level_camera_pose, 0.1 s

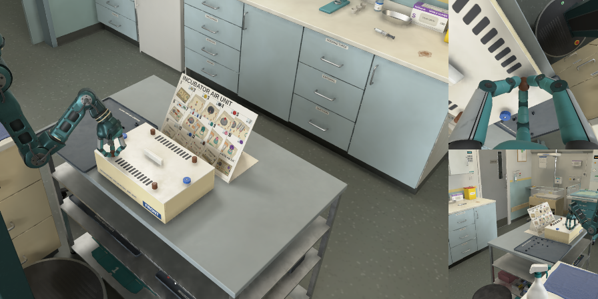R -374 1171 1351, 0 100 2, -96 0 28, 14, tips 0 -14 152, 14 8 152, -15 8 152. Base. Camera 1308, 3 65 76, 100 -4 0
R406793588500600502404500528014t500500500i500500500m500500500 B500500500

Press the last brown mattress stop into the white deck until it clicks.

R406794588500600502404500528000t500509496i490496495m513497494
